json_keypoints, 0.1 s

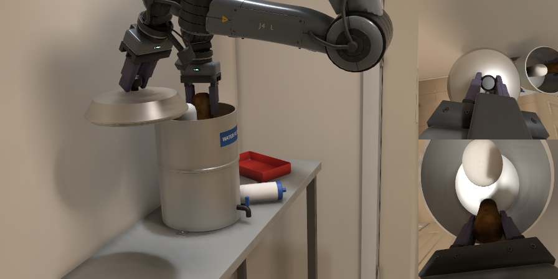R 451 -171 983, 0 0 -100, 99 12 0, 52. L 440 158 1117, 54 -18 -82, -31 -95 0, 31. Base. Camera -231 1176 1323, 43 -86 -27, -90 -43 -6
{"right": {"points": [451.0, -171.5, 1103.1, 415.2, -175.5, 983.2, 486.3, -167.1, 983.1]}, "left": {"points": [374.5, 179.1, 1215.7, 431.8, 133.7, 1117.2, 447.4, 182.3, 1117.1]}, "base": [0.0, 0.0, 0.000]}

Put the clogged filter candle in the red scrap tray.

{"right": {"points": [451.6, -171.7, 1107.1, 420.9, -175.5, 987.2, 482.1, -168.4, 987.1]}, "left": {"points": [374.4, 179.0, 1216.4, 436.5, 148.2, 1117.9, 442.7, 167.5, 1117.9]}, "base": [0.0, -0.1, 0.000]}
